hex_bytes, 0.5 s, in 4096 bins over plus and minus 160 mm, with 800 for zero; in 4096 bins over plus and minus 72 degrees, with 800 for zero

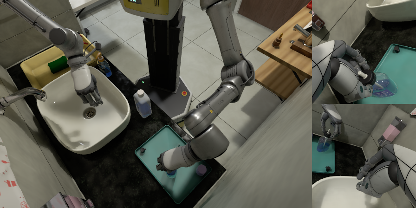R -255 609 396, 14 98 -15, 20 -18 -96, 3, tips 17 41 134, 26 60 135, 7 60 135, -11 44 72. L 27 719 176, 0 100 0, 98 0 22, 33, tips 15 -26 133, 26 -76 135, 5 -74 135, -12 -46 60. Base. Camera 856, -4 85 52, 100 4 0

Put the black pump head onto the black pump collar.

800800800800800800F838008008008008008008008008008008008008FF72163380080270D9127F084580F7FF7AC80F8037B880780982A87A800800800
